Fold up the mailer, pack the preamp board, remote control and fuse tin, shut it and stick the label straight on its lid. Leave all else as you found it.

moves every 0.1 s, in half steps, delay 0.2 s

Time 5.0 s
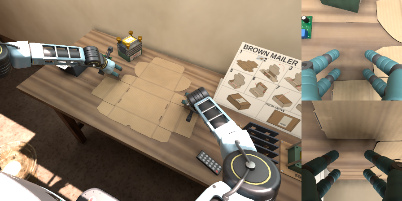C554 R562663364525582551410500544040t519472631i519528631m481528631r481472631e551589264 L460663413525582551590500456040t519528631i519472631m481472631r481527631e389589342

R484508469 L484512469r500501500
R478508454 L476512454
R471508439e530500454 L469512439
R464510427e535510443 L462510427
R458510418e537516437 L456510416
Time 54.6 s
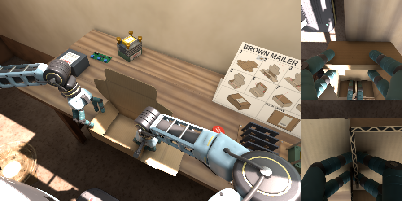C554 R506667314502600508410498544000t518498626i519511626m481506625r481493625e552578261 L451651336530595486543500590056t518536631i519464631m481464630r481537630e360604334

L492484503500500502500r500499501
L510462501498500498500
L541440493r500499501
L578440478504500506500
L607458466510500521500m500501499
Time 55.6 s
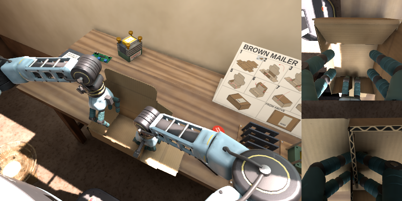C554 R506667314502600507410499543000t518498626i519511626m481506625r481493625e552578261 L472642330508600495543501590056t518536631i519464631m481464631r481536632e396599342

L518616501
L506612504502500500500
L502592504
L500568502
L500548502
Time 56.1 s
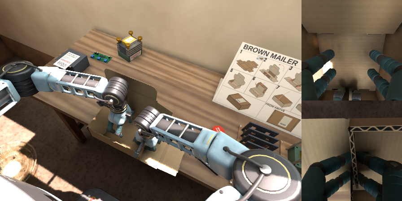C554 R506667314502600507410499543000t518498626i519511626m481506625r481493625e552578261 L479661329499600500543501590056t518536631i519464631m481464631r481536632e404606339

L500530500
L498522500
hold
hold
L498500500t500499500i500501500m500501500r500499500
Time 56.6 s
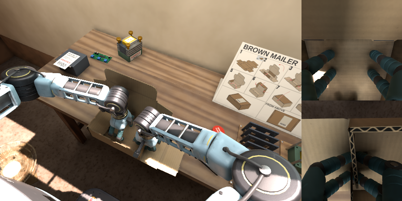C554 R506667314502600508410499543000t518498626i519511626m481506625r481493625e552578261 L479666329500600500543500590056t518536631i519464631m481464631r481536631e404608339

L496476500t500489499i500516498m500516498r500483498
L496434498t500478496i500531492m500531492r500468492
L492394495498498500500t500473492i500539485m500539485r500460485
L479378492492480497500t500507501i500490502m500490502r500510501
L463386491486460497500i500477506m500477506r500523506
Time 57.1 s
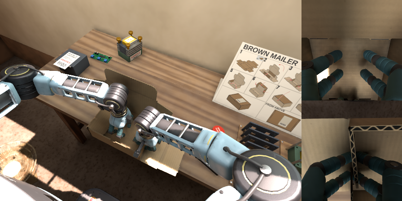C554 R506667314502600507410499543000t518498626i519511626m481506625r481493625e552578261 L479658329500600500543500590010t518517627i519490625m481490625r481510625e403605340

L462422495486458497500
hold
L490488499494488500500
Lr500502500
hold
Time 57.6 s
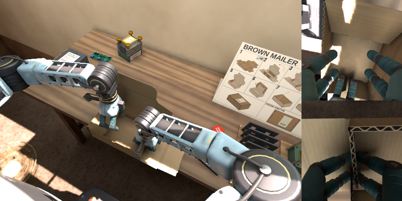C554 R506667314502600507410499543000t518498626i519511626m481506625r481493625e552578261 L473643327503600494524505597048t518533631i519468631m481468631r481532631e397600341

R500500500500500500500
hold
hold
hold
hold
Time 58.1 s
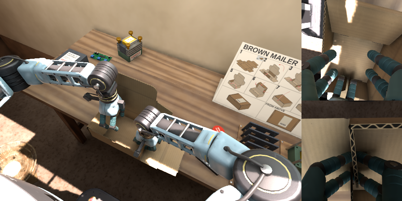C554 R506667314502600507410499543000t518498626i519511627m481506625r481493625e552578261 L474644328503600493523506597049t518533631i519468631m481467631r481533631e397600341

hold
hold
hold
hold
R500510498 L470468498488470495500
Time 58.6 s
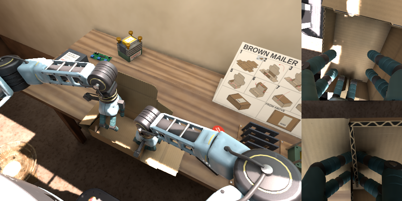C554 R506667314502600507410499543000t518497626i519511627m481506625r481493625e552577261 L473643327503600493523506597049t518533631i519468631m481467631r481533631e397600341

R500514496500500498500 L442436497477438490500
R500518496 L412424501467412487500
R500522496500500496500 L397436504461402487500
R502524494 L391460509459400487500
R502526494 L387480511457398487500
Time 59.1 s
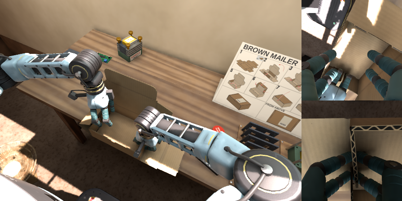C554 R506667314502600507410499543000t518497626i519511627m481506625r481493625e552578261 L462633327515597483485520597049t518533631i519467631m481467631r481533631e381600341

L385492513457398487500
L385498511459400489500
L397498510463412489500
L415498507469428491500
L447498506480452494500
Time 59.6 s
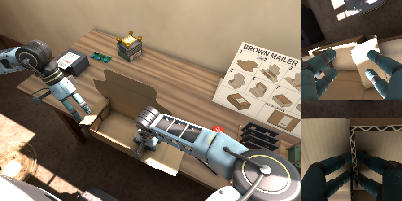C554 R506667314503600507410499543000t518498626i519511626m481506625r481493625e552578261 L440631329541588476432547557049t518533631i519467631m481467631r481533631e345597325

hold
hold
L500500500
hold
hold
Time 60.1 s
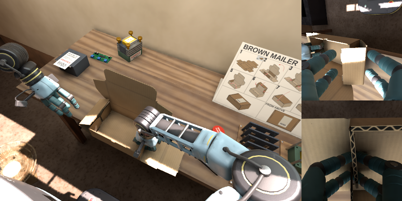C554 R506667314503600507410499543000t518498626i519511626m481506625r481493625e552578261 L433630330548585478424553537049t518533631i519467631m481467631r481533631e336593316

L494530502489502481500
L484562505481502464500
L475588510472500448500
L475594512472498444500
L498590504476496450500
L523580492481496458500
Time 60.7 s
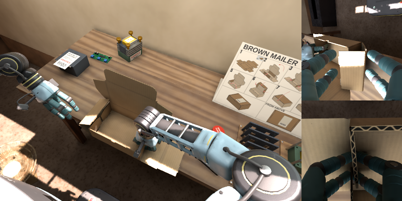C554 R506667314503600507410499543000t518498626i519511626m481506625r481493625e552578261 L431640330563571468437571531049t518533631i519467631m481467631r481533631e331591309

L544558479488496471500
L550538474493498485500
L550512474504500506500
L546494476512500525500
L548484476521500542500
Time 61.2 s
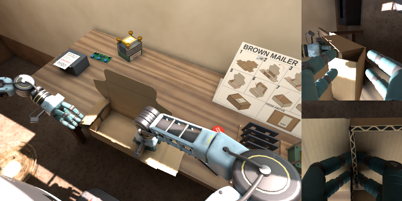C554 R506667314503600507410499543000t518498626i519511626m481506625r481493625e552578261 L436652328578550462455587522049t518533631i519467631m481467631r481533631e333597312

L550484474528500552500
L554492474531500559500e567524568
L554502476531498561500
L546518482531496559500
L535532487530496555500
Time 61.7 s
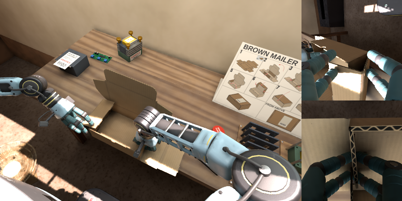C554 R506667314503600507410499543000t518498626i519511626m481506625r481493625e552578261 L446651323558576471432565534049t518533631i519467631m481467631r481534631e342601322

L525540490530498557500r500498500
L519542491529500559500
L515540493529500559500
L512536495526500552500e616524535
L506528496519500536500r500498499e581522518
